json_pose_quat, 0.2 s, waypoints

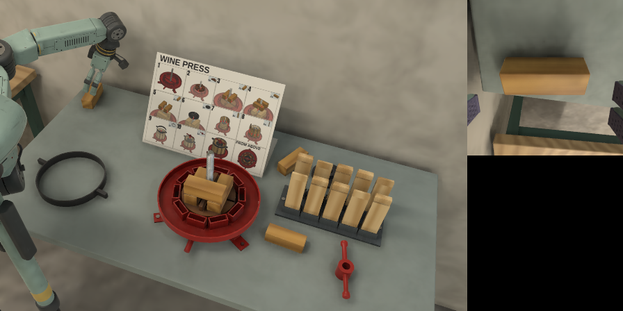R 813 117 84, -8 37 -93, -98 -19 1, 120. Base. Camera -263 -708 1068, 67 19 -72, 32 -94 6
{"arm": {"position": [0.813, 0.117, 0.084], "rotation": [0.121, -0.756, 0.626, 0.150], "gripper": 0.120}, "base": [0.000, 0.000, 0.000]}

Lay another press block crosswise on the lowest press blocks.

{"arm": {"position": [0.811, 0.127, 0.079]}}
